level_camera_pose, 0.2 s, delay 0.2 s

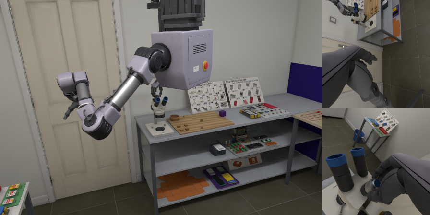R -57 548 1870, 1 100 0, -80 1 -61, 30, tips 15 21 125, 22 67 125, 5 66 126, -11 40 66, -27 38 59. L -472 426 1151, -43 90 0, -48 -23 -85, 96, tips 15 12 123, 26 -106 124, 5 -106 125, -16 -106 122, -40 -102 103. Base. Camera 1639, -2 33 94, 100 5 0
R486637717501600500420501439030t500500500i500500500m500500500r500500500l500500500 L382607538457590500452477415096t500500500i500500500m500500500r500500500l500500500 B500500500

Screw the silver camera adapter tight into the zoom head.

R486637717501600500400501502010t504543482i498480492m500480490r500501498l500500498 Li500499500
